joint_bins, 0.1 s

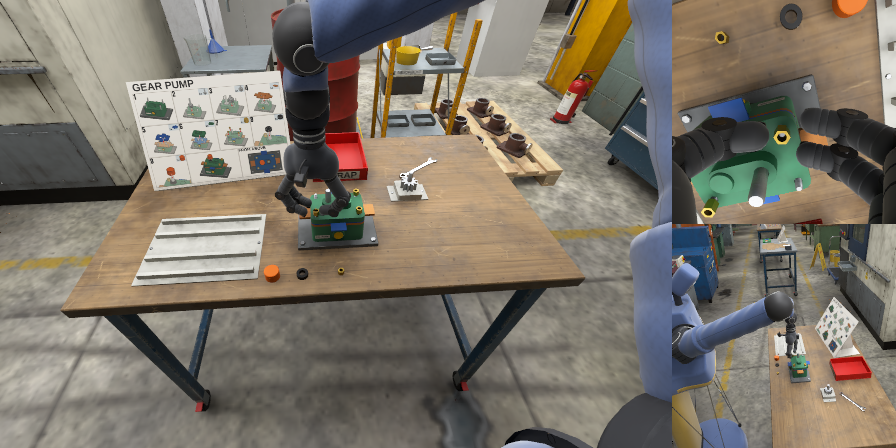R joints 122 26 -121 118 -63 18 116, 657 -83 109, -1 0 -100, 46 89 0, 23, tips 0 -23 159, 15 22 160, -15 21 160. Torso joints 650. Base. Head -12 45. Camera 137 -21 589, 69 -15 -71, -21 -98 0

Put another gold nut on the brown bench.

127 128 128 128 128 127 128 38 128 128 128 128 128 128 128 128 128 128 128 128 128 128 128
